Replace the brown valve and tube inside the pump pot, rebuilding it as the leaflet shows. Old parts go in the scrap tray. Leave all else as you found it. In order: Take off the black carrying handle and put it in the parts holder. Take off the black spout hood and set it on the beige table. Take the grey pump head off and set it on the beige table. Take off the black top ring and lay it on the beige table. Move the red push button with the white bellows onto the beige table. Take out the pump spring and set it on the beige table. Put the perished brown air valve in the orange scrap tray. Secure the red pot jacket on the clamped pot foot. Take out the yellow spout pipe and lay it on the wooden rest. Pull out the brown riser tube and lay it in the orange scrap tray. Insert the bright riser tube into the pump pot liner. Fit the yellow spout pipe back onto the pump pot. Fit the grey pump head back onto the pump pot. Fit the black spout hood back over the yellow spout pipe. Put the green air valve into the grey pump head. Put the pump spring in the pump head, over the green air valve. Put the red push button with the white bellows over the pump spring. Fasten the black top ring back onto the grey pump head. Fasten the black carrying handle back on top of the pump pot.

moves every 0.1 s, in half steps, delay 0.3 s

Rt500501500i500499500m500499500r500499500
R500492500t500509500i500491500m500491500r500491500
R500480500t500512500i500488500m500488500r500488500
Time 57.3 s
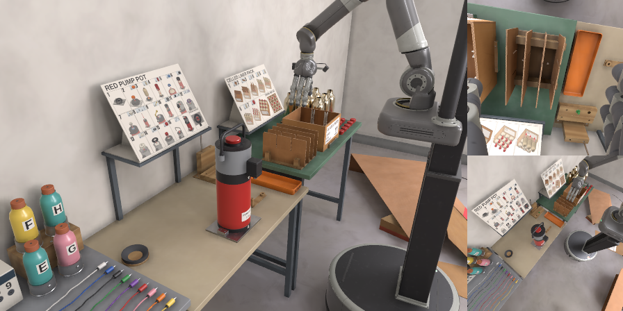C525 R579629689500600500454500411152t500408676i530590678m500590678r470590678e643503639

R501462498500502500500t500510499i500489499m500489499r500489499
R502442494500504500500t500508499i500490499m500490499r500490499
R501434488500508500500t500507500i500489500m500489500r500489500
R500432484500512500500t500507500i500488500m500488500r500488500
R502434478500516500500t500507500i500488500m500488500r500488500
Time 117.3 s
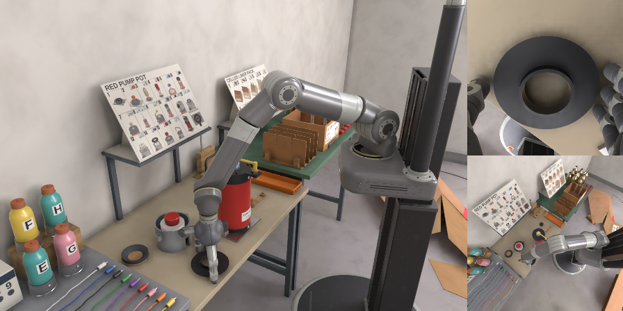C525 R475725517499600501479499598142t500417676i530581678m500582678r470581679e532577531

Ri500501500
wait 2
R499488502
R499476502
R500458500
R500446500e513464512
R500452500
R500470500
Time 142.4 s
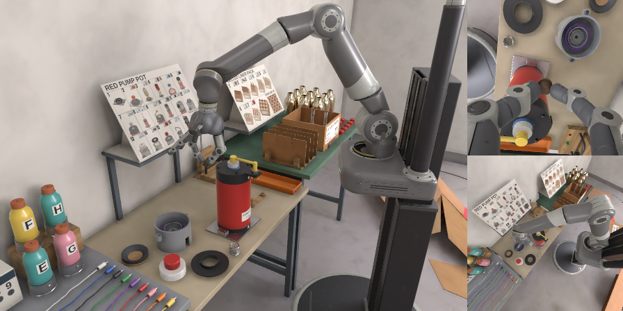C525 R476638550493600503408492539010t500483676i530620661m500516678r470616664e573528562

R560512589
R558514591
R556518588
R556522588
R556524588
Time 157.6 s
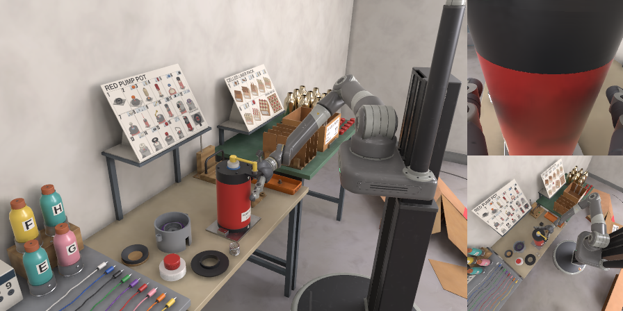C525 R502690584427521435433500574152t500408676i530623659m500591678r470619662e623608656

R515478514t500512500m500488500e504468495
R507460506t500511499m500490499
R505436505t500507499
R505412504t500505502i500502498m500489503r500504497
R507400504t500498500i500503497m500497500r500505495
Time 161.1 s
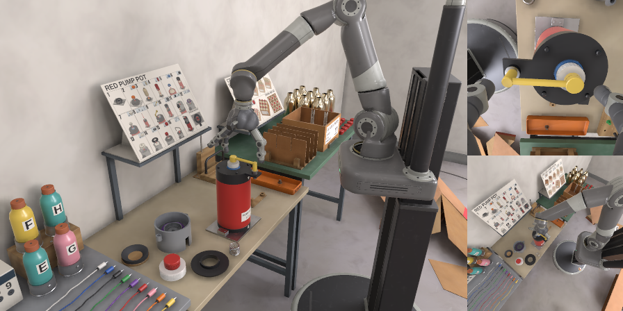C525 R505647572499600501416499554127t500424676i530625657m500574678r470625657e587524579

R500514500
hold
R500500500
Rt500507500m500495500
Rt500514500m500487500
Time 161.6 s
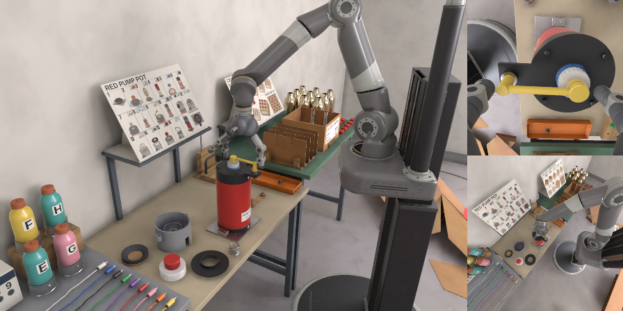C525 R505653572499600501417499555127t500424676i530625657m500574678r470625657e585526581

Rt500512500m500487500
Rt500501501i500499501m500498501r500499501
Rt500503501i500496504m500494502r500496504
Rt500507501i500493506m500489502r500493506
R500500500i500491508r500491508
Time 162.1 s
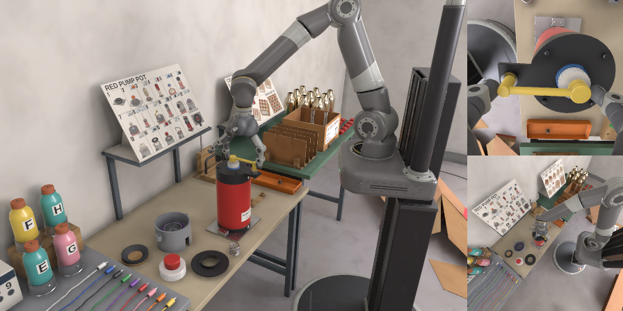C525 R505653572499600501417499555112t500431676i530625657m500566678r470625657e585525581

Rt500512500i500490507m500488500r500491507
Ri500493505m500487500r500493505
Ri500493505r500494504
Rt500510501i500492505r500495503
R500498500i500494503r500494503
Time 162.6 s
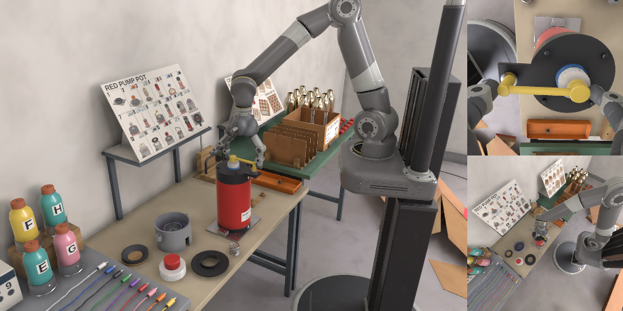C525 R505653572499600501417499555111t500431676i530612667m500565679r470613666e585525581

R500490500r500494503
R499478502i500496502r500493504
R502460507500498500500i500493503r500493504
R510452517500494500500
R527478545500480500500i500495502
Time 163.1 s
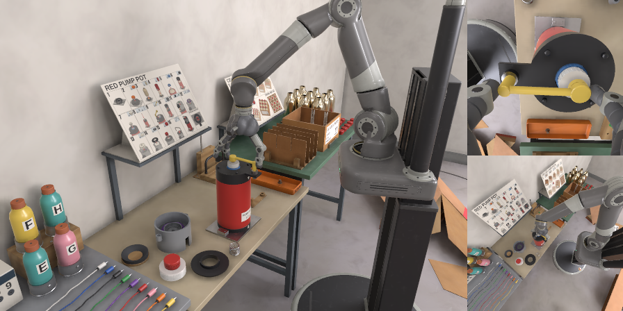C525 R505651572499600501417499555111t500432676i530604672m500566678r470604672e586525580

R542514574498466499500i500497502e529496516
R548532588498460499500e524500527
R550534591501460498500
R549532586502462499500
R547534586500462500500
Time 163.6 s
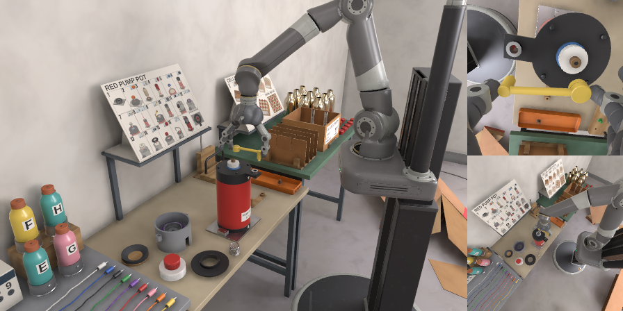C525 R512647584498600500408499538111t500432676i530596676m500566678r470598675e595522580

R548534588500460500500
R548534588502458501500
R540538580502454499500
R528542572501448498500
R511548557500442500500e499530570
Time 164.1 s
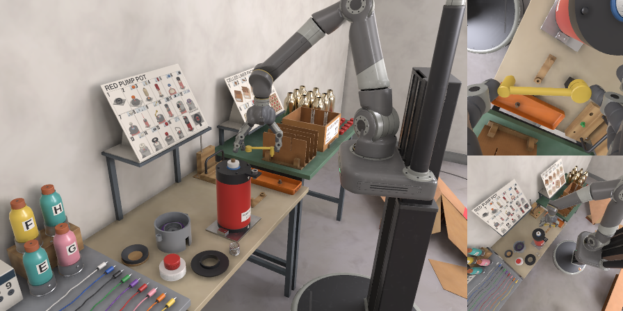C525 R525656608498600499400498500111t500432676i530595677m500566678r470598675e599524589

R499550541502440501500e493534569
R488552528502440501500
R480556519502440501500
R479568515502442501500
R478582511502448501500
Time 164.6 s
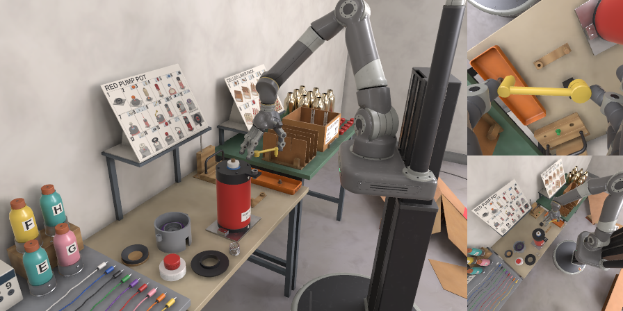C525 R530669624499600499414498449111t500432676i530595677m500566678r470598675e598533608

R480594498502466501500
R483598487502484501500
R486596482
R489588480501500502500
R492570485
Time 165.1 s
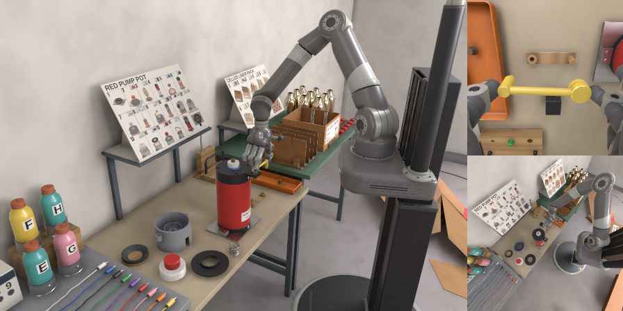C525 R524692627500600498445499417111t500432676i530595677m500566678r470598675e585548622

R496552493e468532510
R499536496
R501526498
R500514500
R500504500
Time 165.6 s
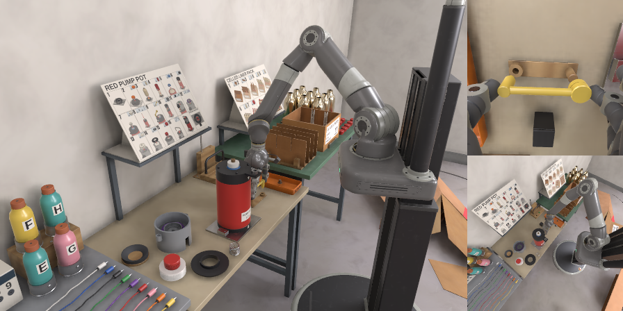C525 R522712623500600499446499416111t500432676i530595677m500566678r470598675e574559626

hold
hold
hold
R499502502
R499506502501500502500
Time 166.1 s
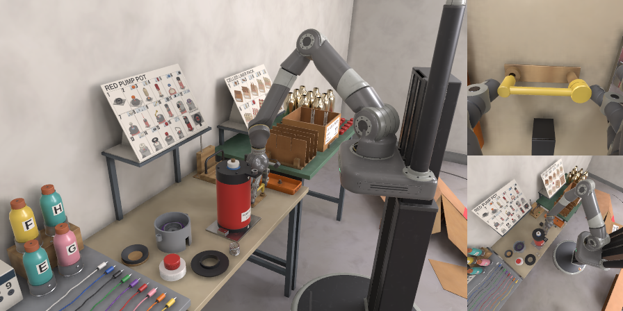C525 R522714623499600499446499416111t500432676i530595677m500566678r470598675e572560626

R499510502
R500510500
R500508500
R500508500
R500508500
R500508500
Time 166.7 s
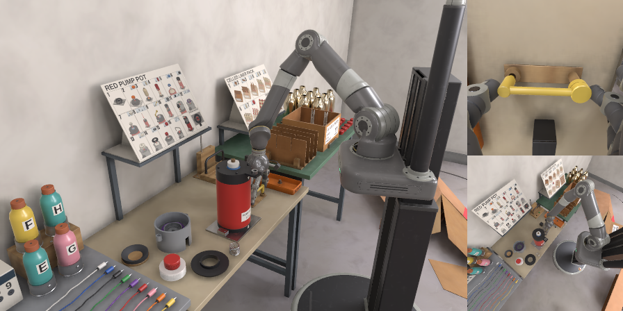C525 R522717624498600500446499416111t500432676i530595677m500566678r470598675e571561626

R500506500
hold
hold
Rt500506501m500491501
Rt500501500m500498500
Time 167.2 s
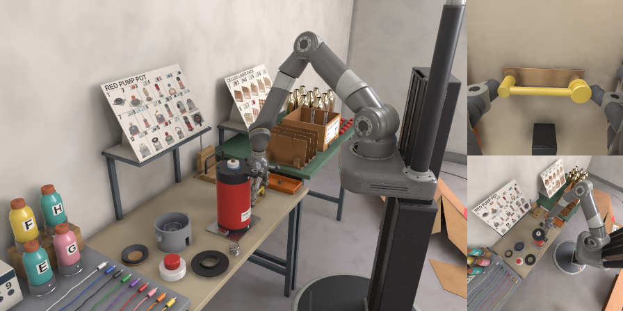C525 R522718623498600500446499416111t500432676i530595677m500566678r470598675e570562626

Rt500499500m500501500
Rt500498500m500502500
Rt500498500m500502500
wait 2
Rt500497500i500514492m500505500r500513492
Ri500521488m500506500r500520488
Rt500496500i500520487r500520487
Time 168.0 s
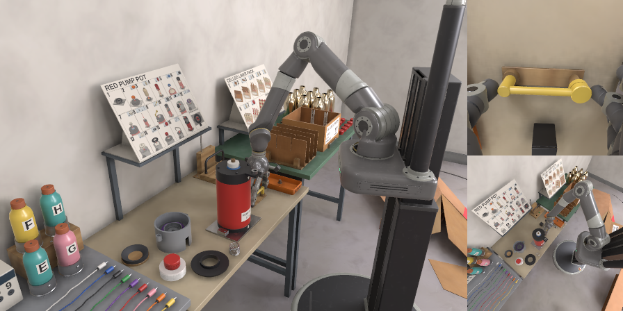C525 R522719623498600500446499416117t500429676i530595677m500569678r470598675e570562626

Ri500514490r500514490
Rt500497500i500505496r500507494
Rt500495500i500506495m500504500
Rt500491501i500505496m500509501r500504496
Rt500487500i500505496m500513500
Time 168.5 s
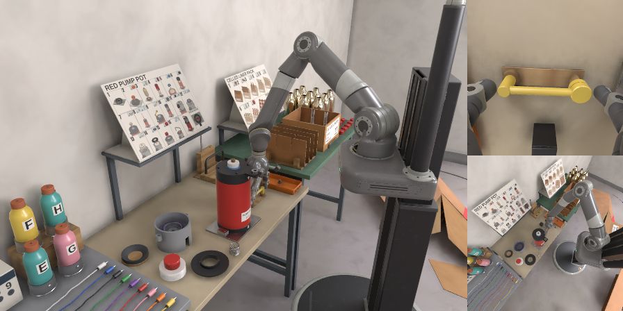C525 R522719623498600500446499416127t500424676i530617664m500574678r470620661e570562626

Rt500488500i500505496m500511500
Rr500505496
hold
hold
hold
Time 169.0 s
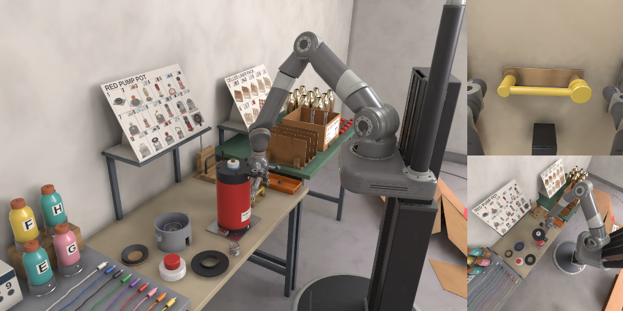C525 R522719623498600500446499416152t500409676i530623658m500589678r470620661e570562626

R500488500
R499472502t500504500m500496500
R503452505t500512500m500488500
R508438508
R509432513t500509499m500490499
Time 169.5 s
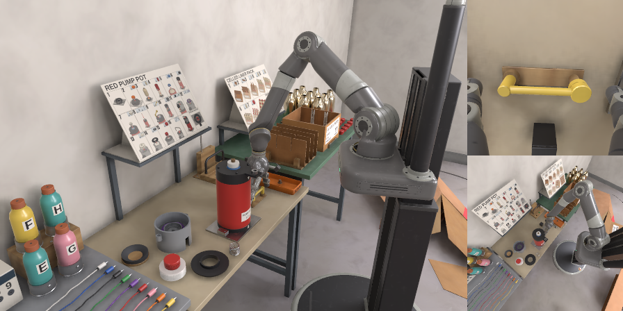C525 R522717624498600500446499416152t500408676i530625657m500590679r470625657e572560626

R509432513t500507499m500490499
R509432513t500507499m500490499
R509432513t500507500m500489500
R509432513t500507500m500488500e551468489
R508432515t500507499m500487500
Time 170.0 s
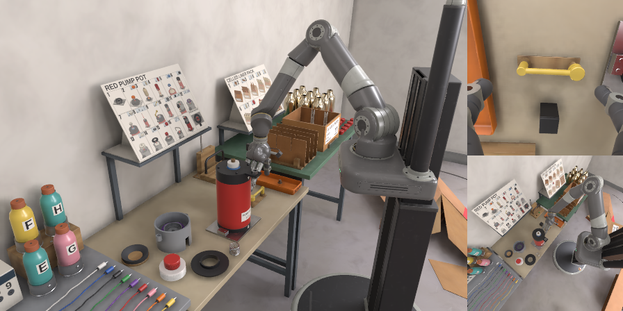C525 R524699626498600500446499416126t500423676i530625657m500571678r470625657e584548622

R508430515t500508499m500488500
R507430512t500508500m500488500
R504432507498502499500t500509500m500488495
R499432502t500509500m500488490
R495430495t500510500m500487483
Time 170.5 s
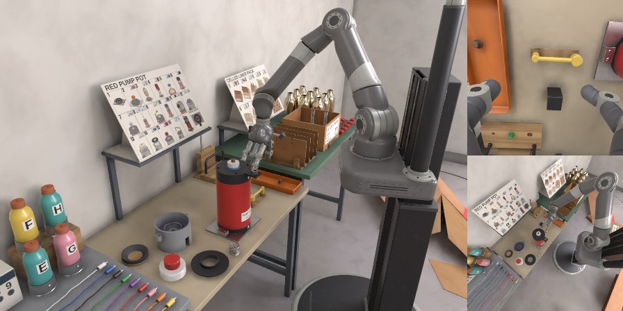C525 R526680630498600500446499416097t500433676i530625657m500553678r470625657e597539616

R492432485t500510500m500489487
R485440473t500510500m500490493
R479448463t500512493m500490498
R472462453499500498500t500512488m500494500
R467472445t500512484m500495500
